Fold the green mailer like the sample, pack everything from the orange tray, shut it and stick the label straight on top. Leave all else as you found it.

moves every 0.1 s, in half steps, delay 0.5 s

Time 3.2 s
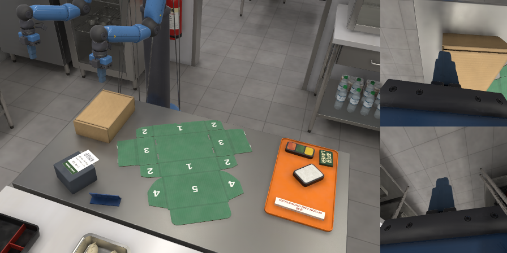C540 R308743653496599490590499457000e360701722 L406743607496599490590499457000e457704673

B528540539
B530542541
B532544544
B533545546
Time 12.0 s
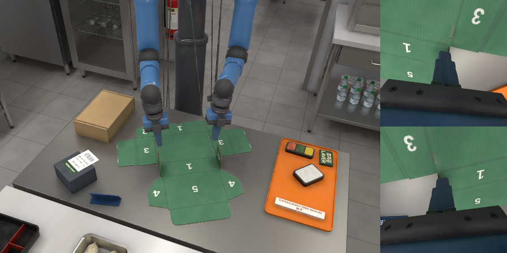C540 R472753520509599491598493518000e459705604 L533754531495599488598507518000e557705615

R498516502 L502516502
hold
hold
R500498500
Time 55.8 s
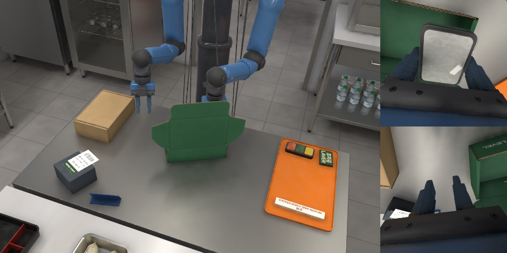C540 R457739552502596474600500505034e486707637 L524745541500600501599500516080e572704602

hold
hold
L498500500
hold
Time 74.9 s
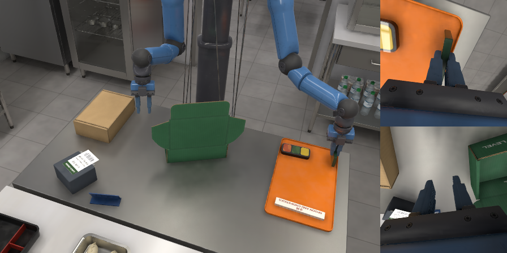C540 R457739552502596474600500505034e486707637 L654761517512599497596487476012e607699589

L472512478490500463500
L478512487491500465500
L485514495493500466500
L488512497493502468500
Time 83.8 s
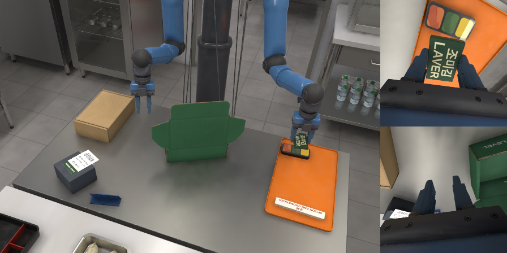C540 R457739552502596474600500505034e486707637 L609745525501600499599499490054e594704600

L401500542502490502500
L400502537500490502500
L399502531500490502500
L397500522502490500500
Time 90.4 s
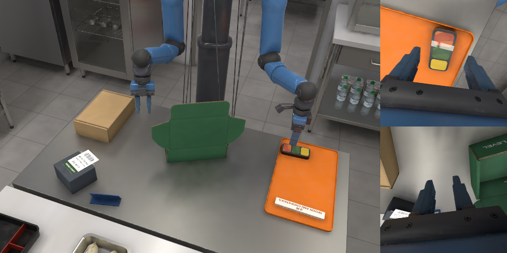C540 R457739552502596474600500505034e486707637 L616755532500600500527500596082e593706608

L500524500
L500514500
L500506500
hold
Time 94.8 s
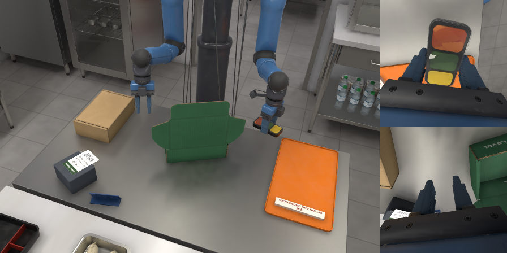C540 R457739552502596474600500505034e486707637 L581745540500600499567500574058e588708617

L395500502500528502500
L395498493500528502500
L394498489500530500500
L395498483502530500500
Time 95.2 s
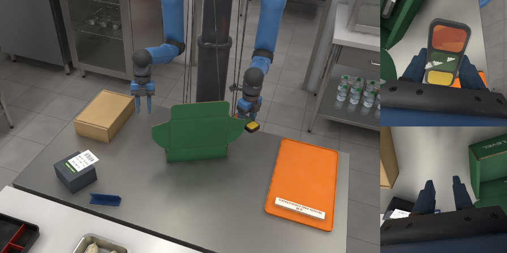C540 R457739552502596474600500505034e486707637 L556745546500600500583500555058e586708617

L396498477502528502500
L397498473500524502500
L398498470500520502500
L401498468500512502500
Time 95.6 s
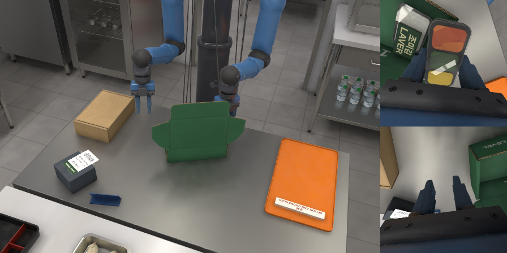C540 R457739552502596474600500505034e486707637 L536746546500600500592500538058e578706609

L408498470
L443498479
L481498492
hold
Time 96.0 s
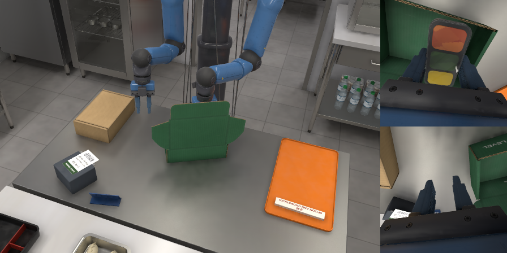C540 R457739552502596474600500505034e486707637 L513746541500600500598500519058e564701598

hold
L502498500
hold
L498522498
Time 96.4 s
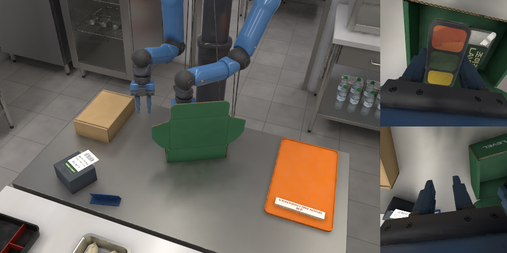C540 R456739551502596474600500505034e486707637 L497746536500600500599500516058e555695591

L500564492
L502592492
L501598496
L502582500
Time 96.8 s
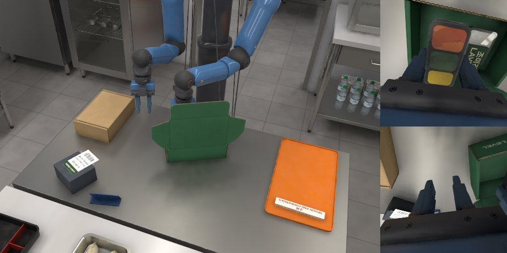C540 R457739552502596474600500505034e486707637 L498745536500600500599500516058e555695591

L502556502
L500532500
L498516500
L498508500
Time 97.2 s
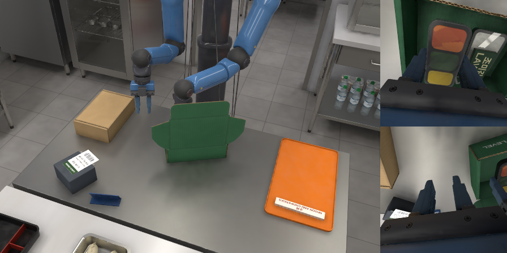C540 R457739552502596474600500505034e486707637 L498761535500600500599500516058e555694590

L500502502
L502500502498500500513
hold
L500498500
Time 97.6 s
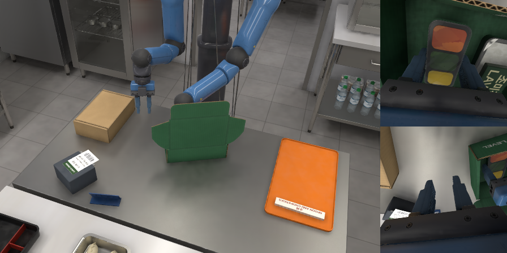C540 R457739552502596474600500505034e486707637 L498772535500600500599500516058e553693589

hold
hold
hold
hold
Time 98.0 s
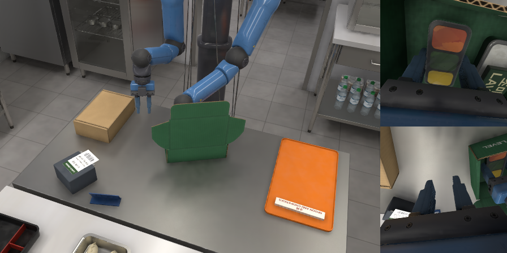C540 R457739552502596474600500505034e486707637 L498773535500600499599500516058e554693589

hold
hold
hold
hold
hold
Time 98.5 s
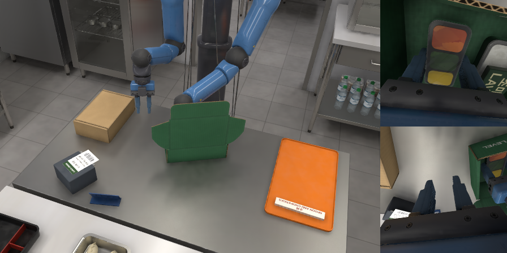C540 R457739552502596474600500505034e486707637 L498773535500600499599500516058e553693589

R493500476 L500462500
R486500452 L500424500
R484498443 L500410500
R485500448 L500410500502500498497
R491500467 L500410500
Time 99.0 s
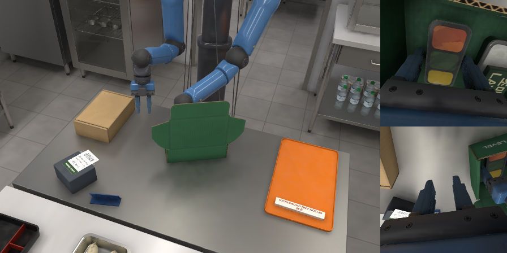C540 R457739552502596474600500505034e486707637 L498773535500600499599500516071e553693589

L500416500
L502448502
L502480502500500500497
hold
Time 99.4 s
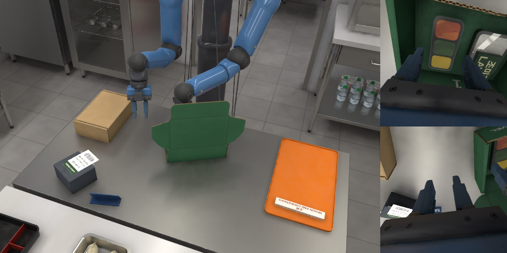C540 R453739540502597474600500505034e481708626 L498755535500600499599500516071e555695591

L500502500500500500497
hold
L500500500500500500497
hold
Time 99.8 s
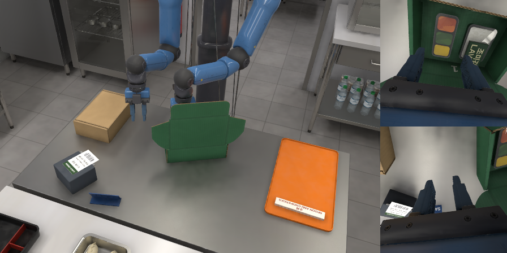C540 R453739539502596474600500505034e481708625 L498743535500600500599500516065e555694591

L500500500500500500497
L500500500
B500501499
B501506492
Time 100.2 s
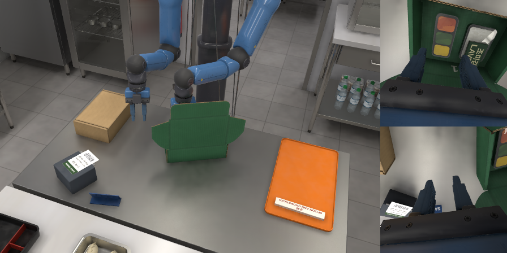C540 R453739539502596474600500505034e481708625 L498743535500600500599500516059e555695591

B503517478
B506529462
B509539449
B511546440
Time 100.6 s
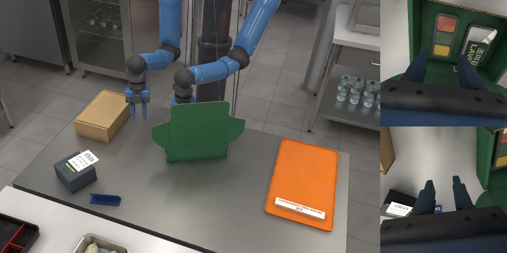C540 R453739539502596474600500505034e481708625 L498743535500600500599500516056e555694591

B512551433
B512553431
B512550433
B511545438
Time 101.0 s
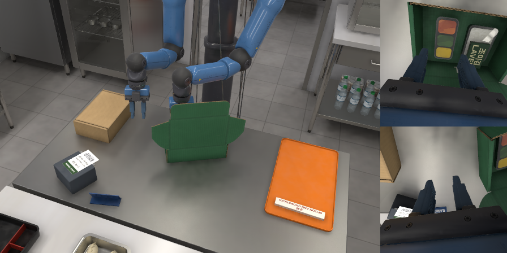C540 R453739548499596474600499492034e490708628 L497743538500600500600500503056e560694586

B510538447
B507530460
L498500502 B504519474
hold
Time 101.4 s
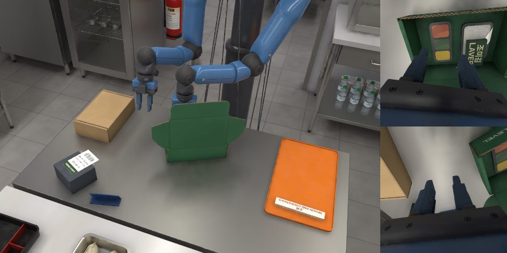C540 R458739558493596474596500474034e510708631 L499743540499600500599500484056e570694575

hold
hold
hold
hold
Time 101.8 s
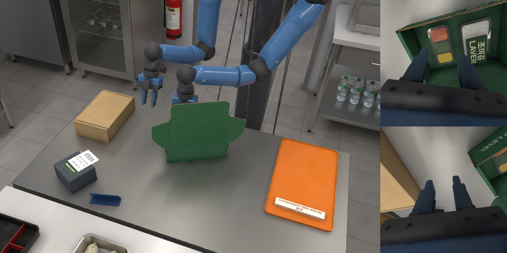C540 R461739565490596476592500461034e523708631 L500743542499600500596501471056e575694568

hold
hold
hold
hold
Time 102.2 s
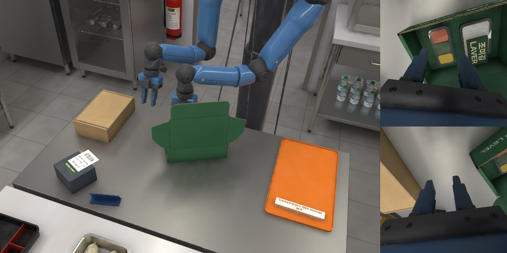C540 R460740566490596475592499461034e522708631 L498743543500600500596500472056e574695568

hold
L543502509500514500500
L588504517500528500500
L606504519500532500500
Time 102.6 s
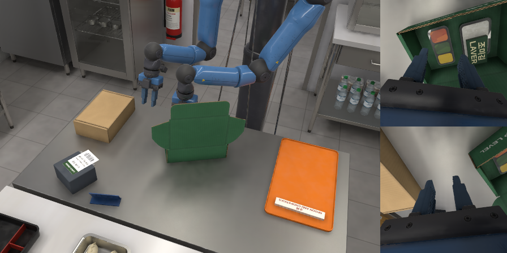C540 R461739565490596476592500461034e522708631 L500743542500600500596500472056e575695568

L608502520500532500500
L607504517500532500500
L603506514500532498500
L602506512500532498500
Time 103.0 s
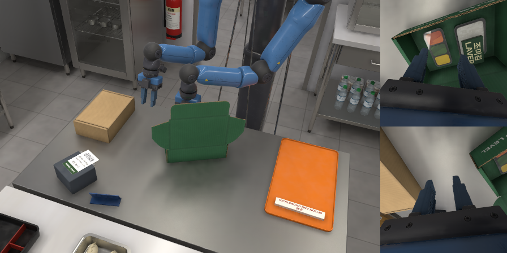C540 R460740566490596476592499461034e522708631 L508744544500600500592500462056e583699570

L603506508500530498500
L606506501500530498500
L606506492500532500500
L604506484500532500500
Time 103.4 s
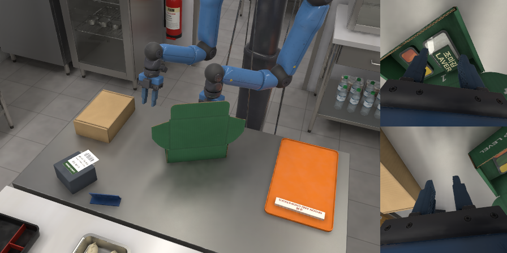C540 R461739565490596476592500461034e522708631 L534744548499600500579500438056e604706577

L600506473498532498500
L593506459498532498500
L585506447500532498500
L578506435500530498500
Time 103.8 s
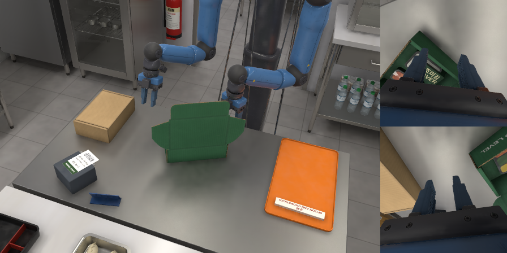C540 R460739565490596476592500461034e522708631 L558746547499600500561501421056e623708585

L570508423498530500500
L564508414498532500500
L557506408498532498500
L550506404498532498500
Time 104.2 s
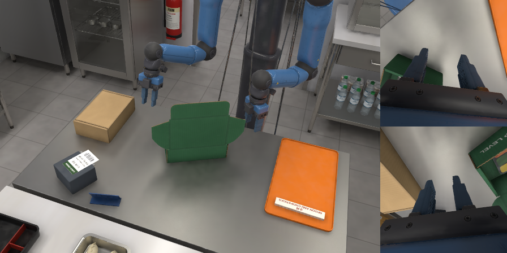C540 R460739566490596476592500461034e522708631 L576747539499600501543501410056e630706594

L546506404498532498500
L542506401498532500500
L539504398498530500500
L537504397498530498500
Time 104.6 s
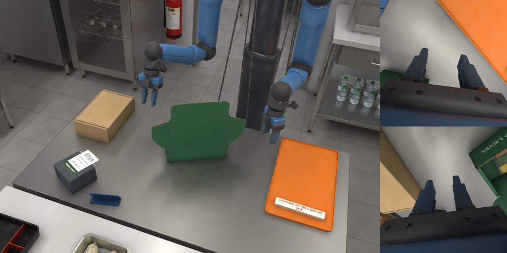C540 R460739566490596476592500461034e522708631 L590748521499600501520501402056e623707591

L535504397498532498500
L530504398498532500500
L530504398498530500500
L530504398498524500500
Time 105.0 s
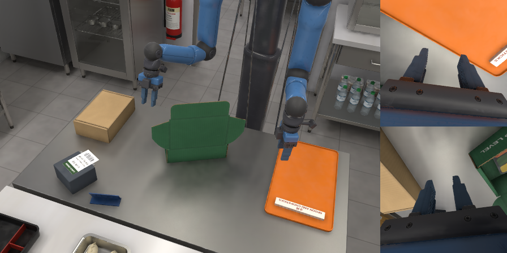C540 R460739565490596476592500461034e522708631 L600750497499600501493501400056e618707575

L529502398498518500500
L529502398
L527502406
L515500442500500500500
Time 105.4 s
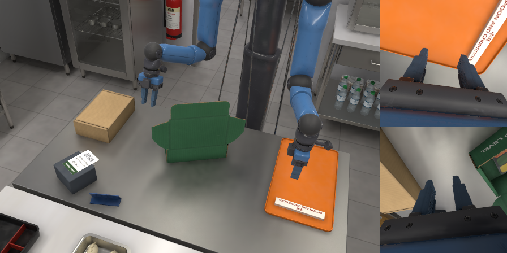C540 R460739565490596476592500461034e522708631 L606751477500600500472500404056e616704556

L505498479
hold
hold
hold
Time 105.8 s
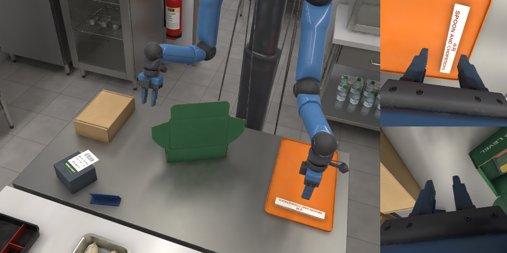C540 R460739565490596476592500461034e522708631 L612752454500600500464500407056e617694536

hold
L484526509
L469554520498502500500
L473568519
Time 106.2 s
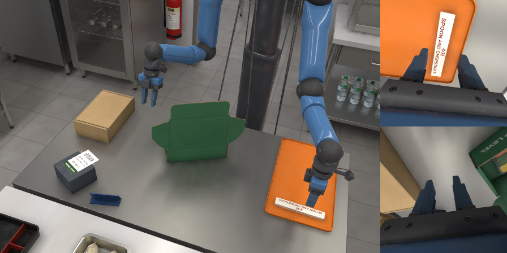C540 R460739566490596476592500461034e522708631 L612752453500600500464500407056e617693533

L484566509
L493556505500502500500
L500542502
L502526498
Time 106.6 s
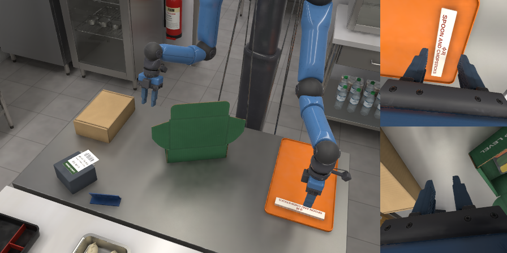C540 R460739565490596476592500461034e522708631 L608760456500600500463500407056e615694535

L500514498
hold
L500500502
L500498502500500500497
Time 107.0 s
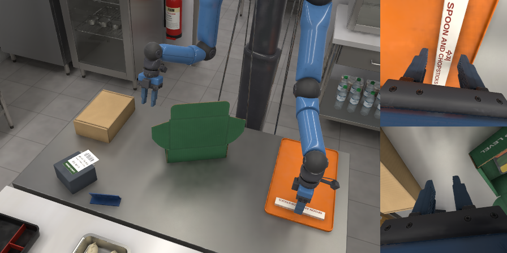C540 R460739566490596476592500461034e522708631 L607771457500600500462500407056e614693534

hold
hold
L502500500500500500497
hold
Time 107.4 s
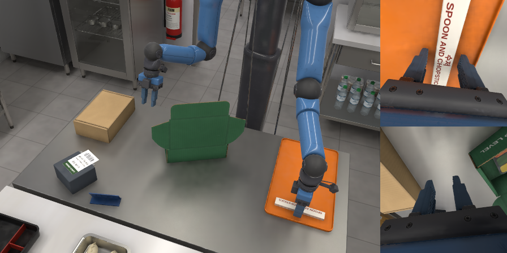C540 R460739565490596476592500461034e522708631 L607773456500600500462500407056e614693533

L500500500500500500497
hold
L500498500500500500497
hold
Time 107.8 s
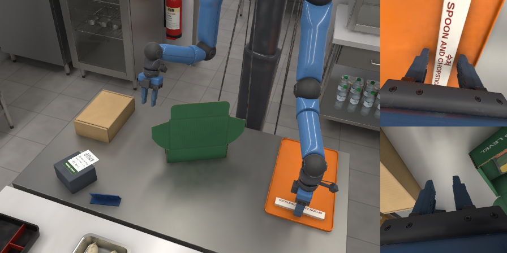C540 R460739565490596476592500461034e522708631 L607773457500600500462500407050e614693534

L500500500500500500497
hold
L500500500500500500497
hold
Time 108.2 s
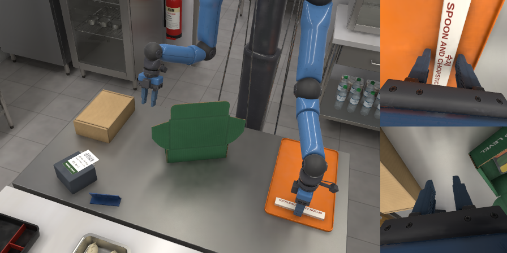C540 R460739565490596476592500461034e522708631 L607773456500600500462500407044e614693533

L500498500500500500497
hold
L500500500500500500497
hold
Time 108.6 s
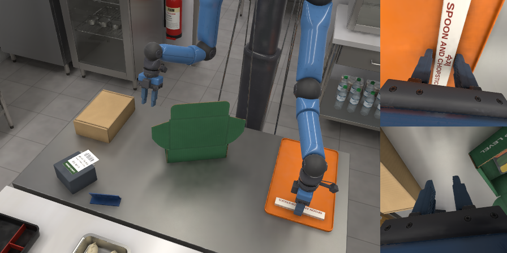C540 R460739565490596476592500461034e522708631 L607773456500600500462500407038e614693533

L500500502500500500497
hold
hold
hold
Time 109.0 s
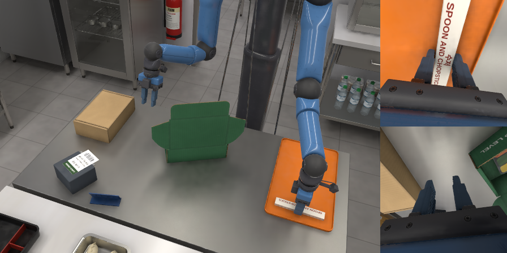C540 R460739565490596476592500461034e522708631 L607773456500600500462500407032e614693533

hold
L500452500
L500406500
L497388503500498500500
L491394514500496500500
L470424543500494500500
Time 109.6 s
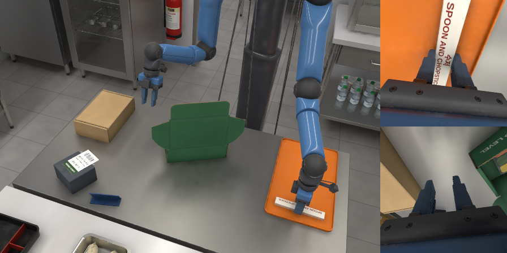C540 R460739565490596476592500461034e522708631 L607773457500600500462500407031e614693534

L452458571500490500500
L449484591502488500500
L454496598502488500500
L465500605502488500500
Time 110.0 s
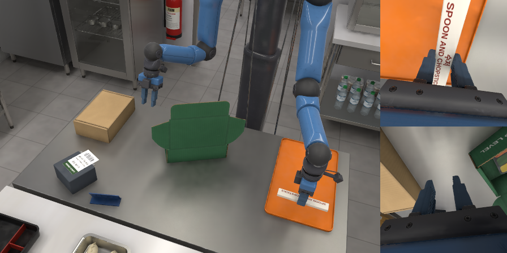C540 R460739565490596476592500461034e522708631 L606754457500600499463499407031e615696538

L474500609502488500500
L478500612500488500500
L480500612500488500500
L482500611502488500500
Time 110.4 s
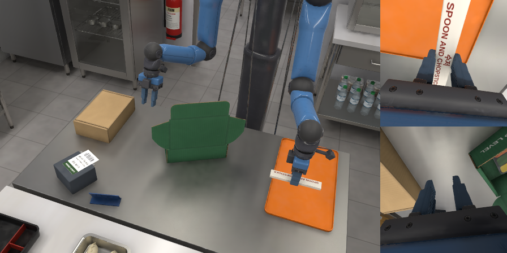C540 R460739565490596476592500461034e522708631 L597745473500600499471499404031e613702553

L480500610502488500500
L472500609502488500500
L465500605502488500500
L454500598500488500500
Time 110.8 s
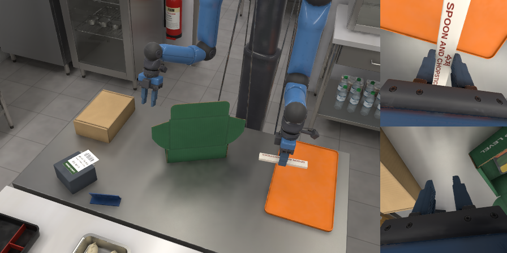C540 R460739565490596476592500461034e522708631 L591745500500600499481499402031e616707574

L441500592500488500500
L426500578502488500500
L412502565502488500500
L401500550502488502500
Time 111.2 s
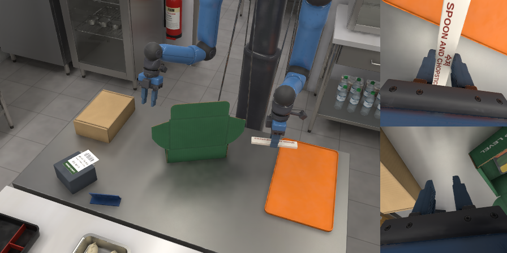C540 R460739566490596476592500461034e522708631 L587745521501600499488499401031e624707591

L395500539502488502500
L390500525502488502500
L388500516502488500500
L388498508502488500500
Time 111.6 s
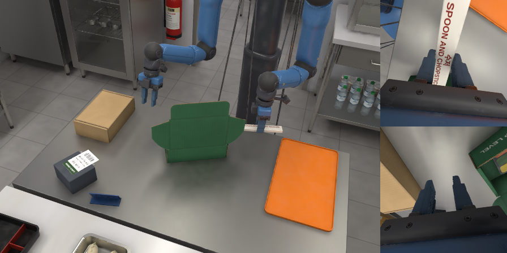C540 R461739566490596476592500461034e522708631 L570745541501600499499499400031e629707591

L387498502502488502500
L386498496500490502500
L387498492500494502500
L390498490
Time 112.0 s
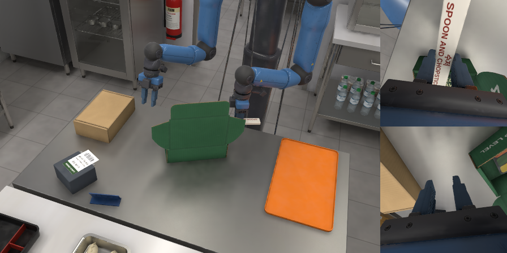C540 R460739565490596476592500461034e522708631 L550746548501600499507499400031e616708581

L396498490
L436498494
hold
L500498500
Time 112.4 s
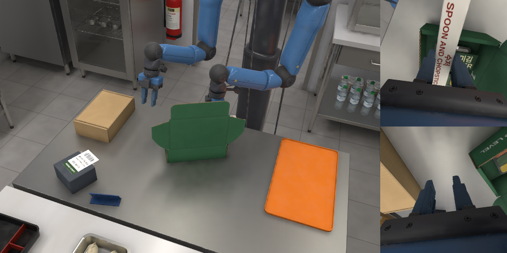C540 R460739565490596476592500461034e522708631 L526746548501600500515499401031e596704574

hold
hold
hold
L497534497
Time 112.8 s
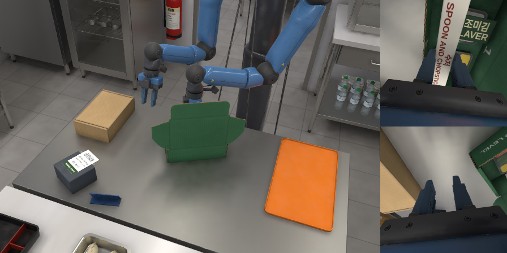C540 R460740565490596476592500461034e522708631 L508746547501600500515500401031e583699571

L497566495500498500500
L499578496
L500572498
L502556500
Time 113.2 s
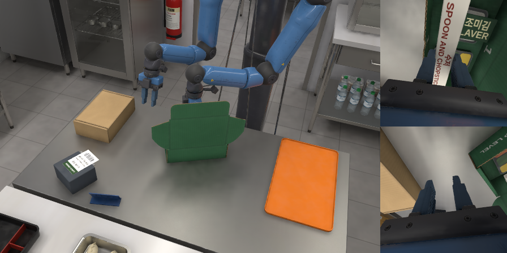C540 R461739565490596476592500461034e522708631 L509745547500600500515500401031e583700571

L500538500
L500522500
L500512500
L500506502
